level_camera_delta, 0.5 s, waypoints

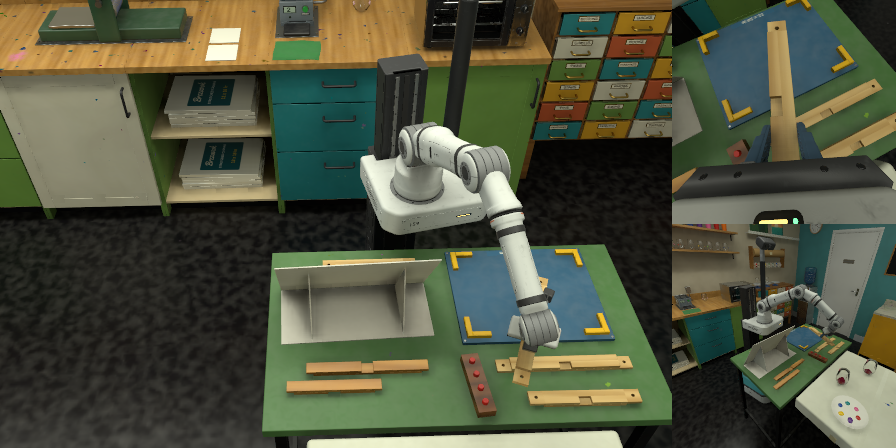R 466 1313 949, 19 84 51, 94 0 -35, 35. Base. Camera 1470, -1 70 72, 100 1 0

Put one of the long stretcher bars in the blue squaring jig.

R538534578502569499485 B500500500
